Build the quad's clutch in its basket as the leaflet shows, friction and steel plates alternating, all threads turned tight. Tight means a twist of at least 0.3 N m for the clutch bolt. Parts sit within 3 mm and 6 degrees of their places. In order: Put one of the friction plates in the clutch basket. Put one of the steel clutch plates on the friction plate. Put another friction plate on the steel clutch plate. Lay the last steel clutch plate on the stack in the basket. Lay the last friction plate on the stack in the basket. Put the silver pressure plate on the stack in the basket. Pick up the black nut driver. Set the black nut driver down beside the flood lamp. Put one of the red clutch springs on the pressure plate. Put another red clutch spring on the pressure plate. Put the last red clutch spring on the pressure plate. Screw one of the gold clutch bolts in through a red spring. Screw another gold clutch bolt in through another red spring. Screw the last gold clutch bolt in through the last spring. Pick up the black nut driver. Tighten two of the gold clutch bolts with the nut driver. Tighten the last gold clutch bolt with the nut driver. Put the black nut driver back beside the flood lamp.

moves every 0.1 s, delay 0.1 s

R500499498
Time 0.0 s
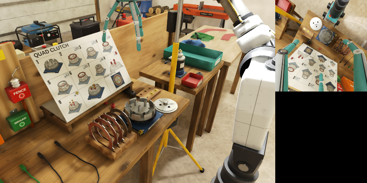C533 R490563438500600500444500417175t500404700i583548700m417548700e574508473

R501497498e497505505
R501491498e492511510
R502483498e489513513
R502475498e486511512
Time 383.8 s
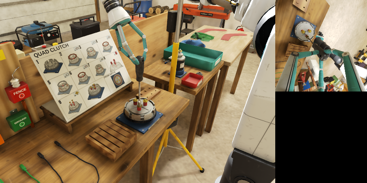C533 R500578420543583464563444446022t500485698i516509699m483510699e558518459

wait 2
R500495498t500523491i465481482m535481483e500494499
R500490498501501500500t500526489i461479479m539479479e502490499
R501486498t500527489i460479479m540478479e502485498
R502484498502500501500i459479478m541478478e506484499
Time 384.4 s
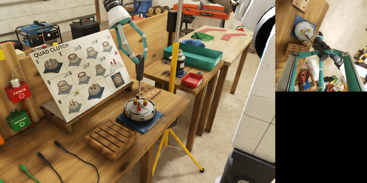C533 R500576420543583464562444445021t500486697i516509699m483510699e558515458

R507484499505499505500
R511485499508497510500
R517489501512496514500
R520493502514495517500
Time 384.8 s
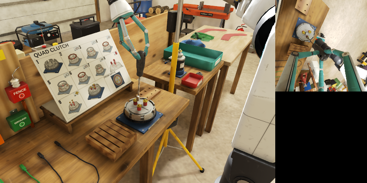C533 R502572421538587469566451443021t500486697i516509699m483510699e561511459

R523500506515495518500
R523508509515495519500
R524518513514494519500t500525490i458480477m542479478
R525527516514494520500
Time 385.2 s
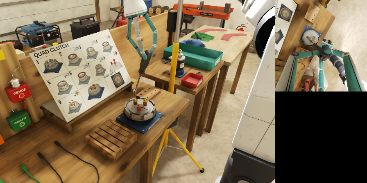C533 R508574424521597486577475441021t500486697i516509699m483510699e575507462

R526537520513494520500
R527544523513494520500
R527549525512493519500
R526550526512493518500
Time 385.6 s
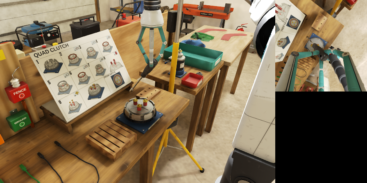C533 R514586432500600501583501445021t500486697i516509699m483510699e594512465

R522547524510494516500i457481477
R519541521508495514500
R514531516506496511500
R510523511505497508500t500524491m543480477
